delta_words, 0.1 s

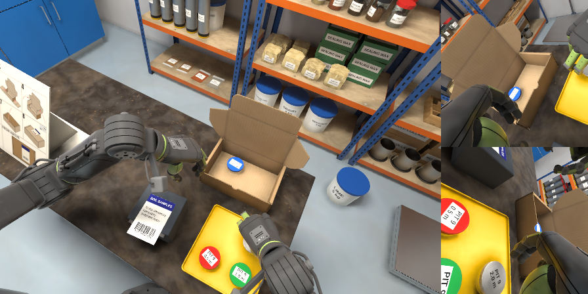R 139 639 178, 29 94 18, -51 -1 86, 63, tips 15 8 124, 24 85 125, 6 85 125, -10 40 66, -21 39 59. L -42 538 303, 0 100 0, -86 0 -50, 32, tips 15 -24 125, 24 -70 125, 7 -71 125, -10 -40 67, -21 -40 60. Base. Camera 702, 6 81 59, 100 -7 0

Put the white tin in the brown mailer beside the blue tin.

R down 19 away 1 tipaway 0 open 12t500494500i500506500m500506500r500500500l500500500 L right 0 tipaway 0 close 1t500500500i500500500r500500500l500500500 B500500500
